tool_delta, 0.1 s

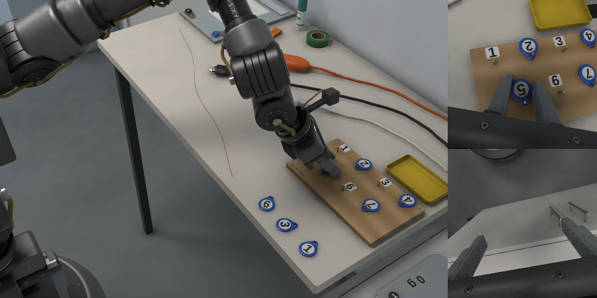R -280 637 355, 0 100 0, 84 0 54, 110. L 208 727 727, 61 79 9, 15 0 -99, 31. Camera 755, 0 69 73, 100 1 0

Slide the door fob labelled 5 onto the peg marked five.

L500500500500500500513
